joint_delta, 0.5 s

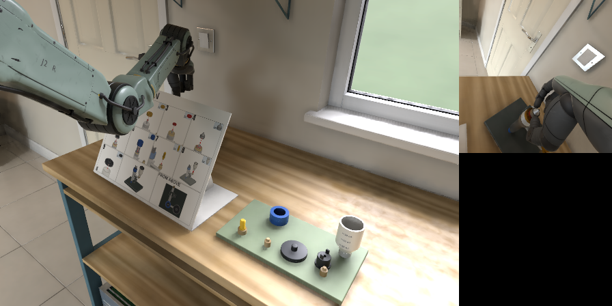R joints -29 44 64 12 -70 -17, 722 429 171, 3 4 -100, 70 72 5, 11, tips 20 35 128, 27 76 131, 8 54 84, -13 50 75. Torso joints 692. Camera 85 -442 565, 62 61 -49, 71 -71 2

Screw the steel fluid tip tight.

R500500500500500500489t494513498i505486497m500500499r500500500
